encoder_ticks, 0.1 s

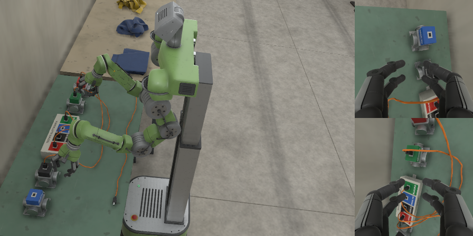R joints -5 -23 55 104 119 140 -62, 487 -189 225, 46 -7 -89, -88 -18 -44, 36, tips 18 -26 147, 18 26 146, -18 26 146, -18 -26 147. L joints 18 -25 61 90 129 129 -76, 478 345 183, 35 19 -92, 93 -20 31, 36, tips 18 26 146, 18 -26 147, -18 -26 147, -18 26 147. Torso joints 746. Base. Camera 73 1337 1502, -6 -73 -68, -99 -3 12
1990,1790,2671,3232,3400,3646,1338,36,18,-26,147,18,26,146,-18,26,146,-18,-26,147,2249,1762,2742,3072,3516,3514,1185,36,18,26,146,18,-26,147,-18,-26,147,-18,26,147,746,0,0,2048

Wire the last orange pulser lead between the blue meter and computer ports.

1987,1709,2677,3282,3319,3578,1284,36,18,-26,147,18,26,146,-18,26,146,-18,-27,146,2186,1691,2716,3157,3447,3430,1232,36,18,26,146,18,-26,147,-18,-26,147,-18,26,147,746,0,0,2048
